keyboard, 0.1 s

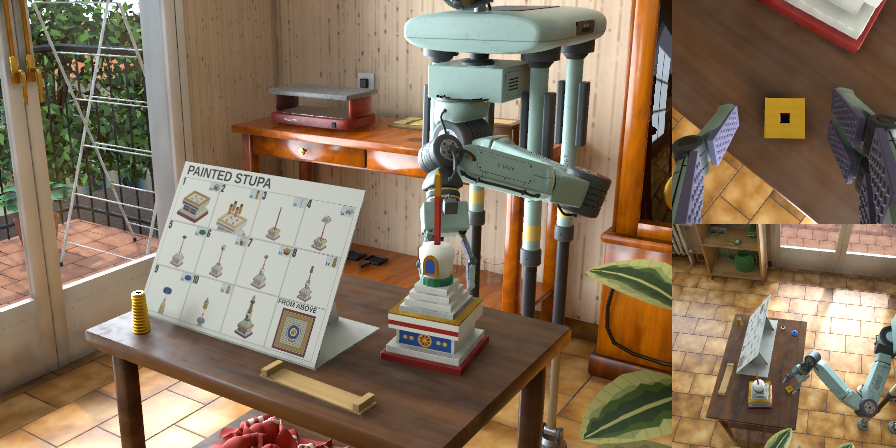R 199 548 1418, 1 86 -50, -100 0 -3, 70. Base. Camera 606, -1 29 96, 100 2 0

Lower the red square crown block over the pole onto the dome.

> f7 x16
